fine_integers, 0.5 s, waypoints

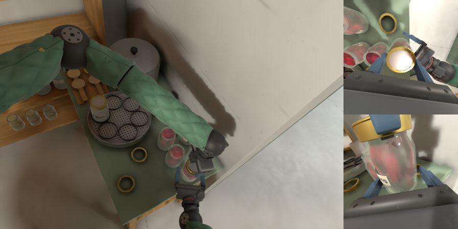R 762 -184 880, 82 55 -17, 56 -83 0, 96. L 754 -187 984, -1 0 -100, -65 -76 0, 72. Base. Camera 374 -191 1811, 51 22 -83, 60 -78 16
76163,-18361,88049,-20534,-6266,-17386,9638,75386,-18678,98385,-29449,10884,122,7204,0,0,0

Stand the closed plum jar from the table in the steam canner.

76113,-18390,88063,-20532,-6264,-17383,9638,75514,-17363,110211,-30568,7073,50,6167,-9,6,1
